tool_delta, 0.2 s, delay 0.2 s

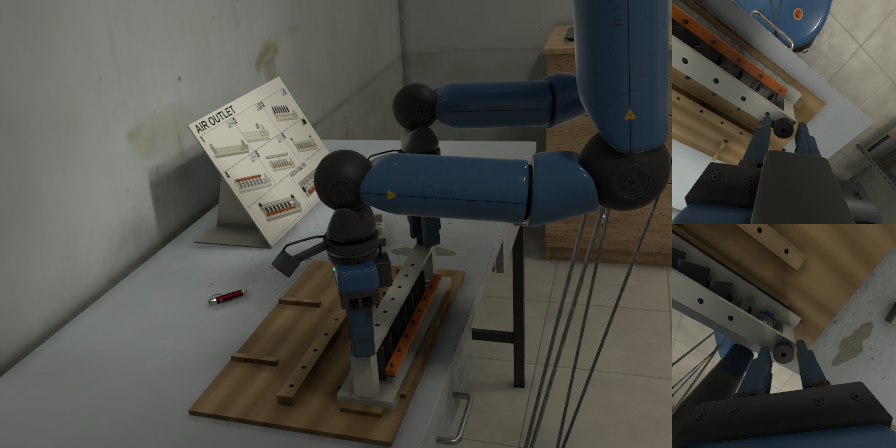R 97 534 1169, 1 100 0, -39 0 92, 36. L -21 531 853, 0 100 0, 10 0 -99, 36. Base. Camera 645, -4 39 92, 99 10 0

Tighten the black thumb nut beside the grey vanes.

R500500500500500410500 L501500500500500409500 B500500500
